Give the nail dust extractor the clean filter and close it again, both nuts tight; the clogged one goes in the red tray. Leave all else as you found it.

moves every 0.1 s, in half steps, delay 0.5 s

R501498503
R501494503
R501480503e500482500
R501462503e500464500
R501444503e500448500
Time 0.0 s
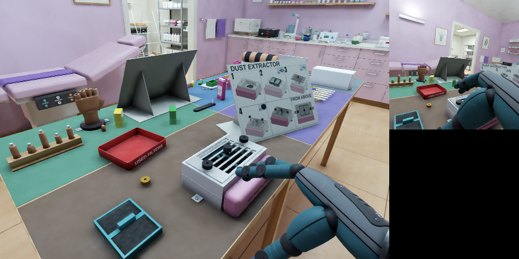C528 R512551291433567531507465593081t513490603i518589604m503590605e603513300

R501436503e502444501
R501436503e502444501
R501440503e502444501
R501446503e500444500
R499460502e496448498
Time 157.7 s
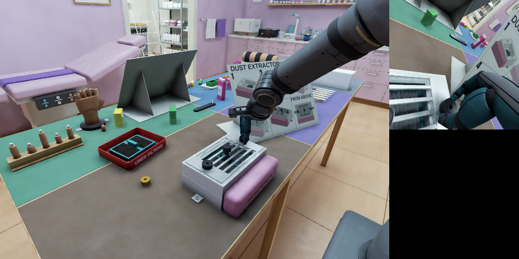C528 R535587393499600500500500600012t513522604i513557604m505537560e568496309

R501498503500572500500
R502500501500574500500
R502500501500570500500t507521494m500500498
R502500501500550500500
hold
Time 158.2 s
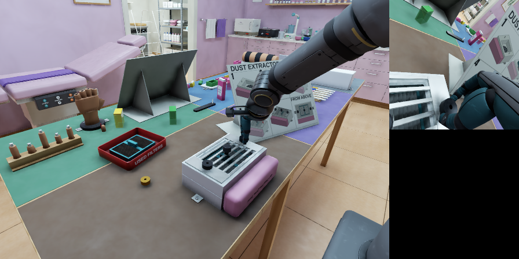C528 R535587393499600500515500599012t511522604i513556605m506537557e563497309

Rt509521493m500501499
hold
hold
R502498501500500500500
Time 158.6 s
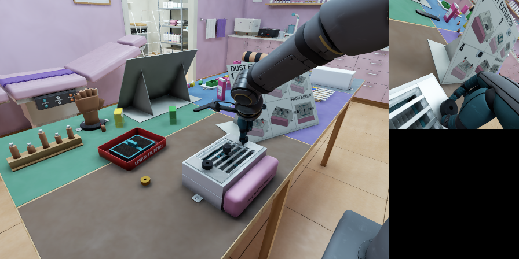C528 R535587393499600501553500585012t508522604i514556605m506537554e555501310

hold
hold
Rt507520493
Rt504512497i500490497
Rt500502500i500498500
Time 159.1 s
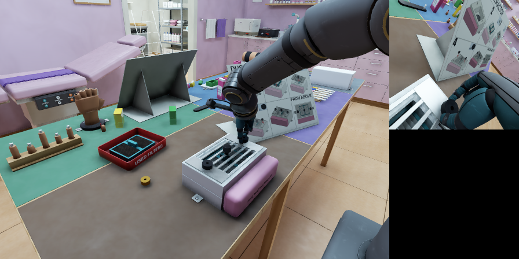C528 R535587393499600501559500581011t512523604i514556605m506538553e554501310

Rt499499500i500501500
Rt499499500i500501500
Rt500499500i500502500
Rt500498500i500502500
Ri500502500
Rt500498499
Rt501497500i500499500m500499502
Ri499500500m500499505
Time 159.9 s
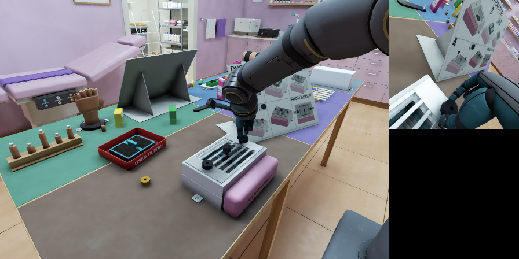C528 R535587393499600501559500581016t511520605i514559605m506538553e554501310

Ri499501500
Rm500500505
Rt501500500m500500505
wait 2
R502500501498484499500
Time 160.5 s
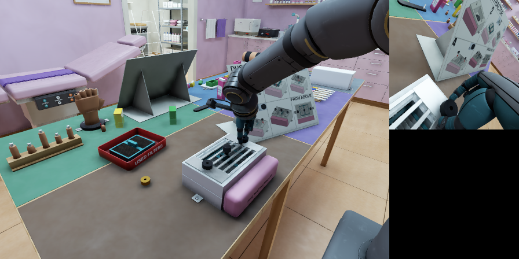C528 R535587393499600501559500581019t512517604i513560605m506537556e554501310

R503500499499466497500
R504500500499442497500
R503500499500430500500
R502500501500430500500
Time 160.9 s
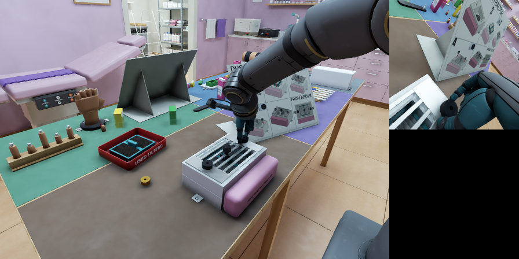C528 R535587393499600501559500581020t513517605i513561605m506537562e554501310

R502500501500442500500
R500500500500464500500
Rt500503500i500498500
Rt500505500i500496500
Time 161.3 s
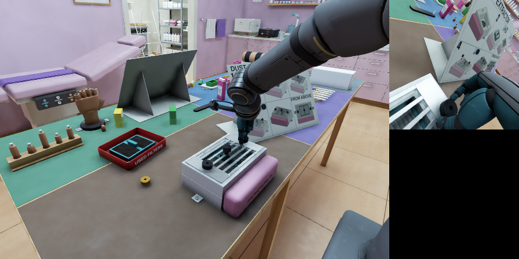C528 R535587393500600500541500591020t513517605i513561605m506537562e559498309

R499500502t500505500
Rt500505500i500496500
Rt500499500i500498500
Rt501507498i501494498
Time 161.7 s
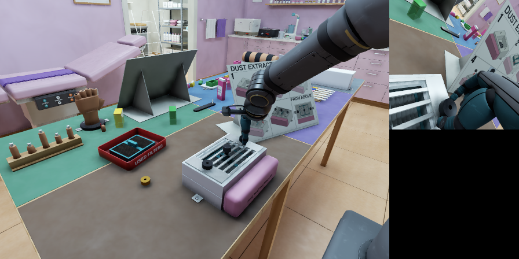C528 R536587393500600500511500599020t513517605i513561605m506537562e565496309

Rt502515496i502487496m500500497
Rt502521493i502482494
R500500500500504500500
R499498502500522500500m500500497
R501498503500546500500
R501498503500564500500i503482494m500500497
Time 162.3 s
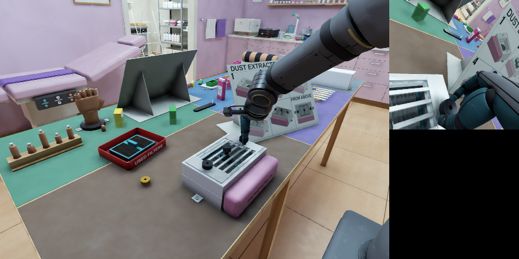C528 R535587393500600500510500599013t513521604i513557605m506537561e565496309

R502500501500572500500m500500497
R502500501500572500500
R503500499500570500500t507520494m500500498
R501498498498550499500
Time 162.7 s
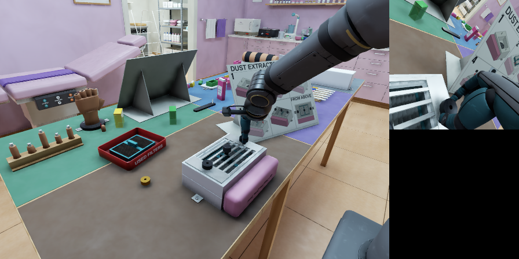C528 R535587393500600500525500597012t511522604i513556605m506537557e563497309

Rt511520494m500501498
hold
R496500503500502500500
hold
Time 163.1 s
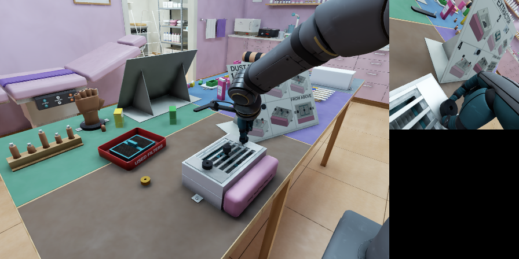C528 R535587393500600500557500582011t506522604i514556605m506537554e554501310

hold
Rt512519494i502484495
R499500502500500500500
hold
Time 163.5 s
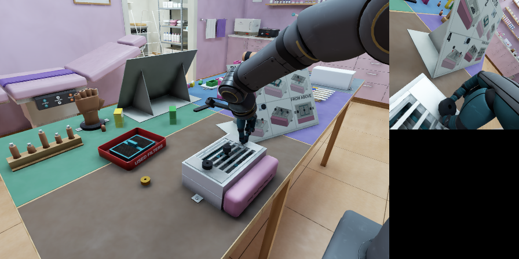C528 R536587393500600500567500574011t507523604i513556604m506538553e552503311

hold
Rt512520494
Rt512518495i502486496
Rt505508498i500493498
Rt499500500i499500500
Rt500499500i500501500
Rt501498500i501502500
Rt502498500i501502500
Rt501497500i500503500
Rt501498500
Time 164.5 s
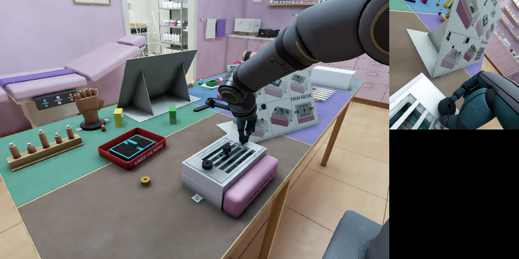C528 R536587393501600500567500574012t507522604i513556605m506538553e552503311

Rt501498500i500501500
Rt503498500m500499504
Ri500501500m500498506
Rt503499500m500499507
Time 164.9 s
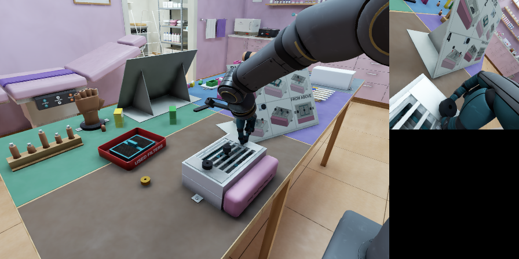C528 R536587393500600500567500574017t508519604i513560605m506538553e551503311

Rt502500501m500500505
Rt502500501m500501504
hold
R500494500t501500500
R499474502
